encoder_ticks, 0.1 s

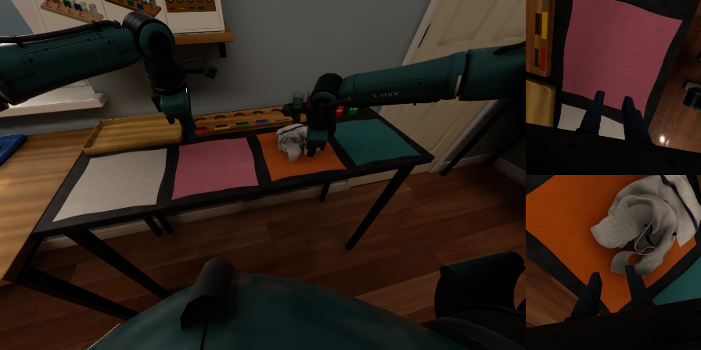R joints 111 43 -124 96 -96 64 -15, 552 -259 68, 31 -12 -94, 88 -33 34, 34. L joints 102 22 -94 77 93 -83 -32, 569 76 163, 20 -6 -98, -98 -5 -20, 26. Torso joints 312. Base. Head -12 46. Camera 108 -16 441, 68 -14 -72, -20 -98 0
3312,2532,639,3143,953,2771,1878,34,3207,2293,982,2922,3108,1098,1680,26,312,0,0,2048,1917,2568

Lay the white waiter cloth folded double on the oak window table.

3305,2530,638,3138,950,2766,1877,34,3207,2293,982,2921,3108,1098,1680,26,312,0,0,2048,1916,2568
